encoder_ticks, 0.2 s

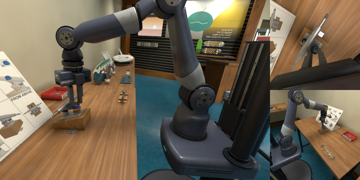R joints -7 33 76 0 71 46, 538 60 105, 0 0 -100, -62 -78 0, 20. Torso joints 449. Base. Camera 319 515 323, -1 -95 -33, -100 -2 7
1967,2422,2914,2048,2853,2568,20,449,0,0,2048

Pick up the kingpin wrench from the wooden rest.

1967,2416,2904,2047,2870,2567,20,449,0,0,2048
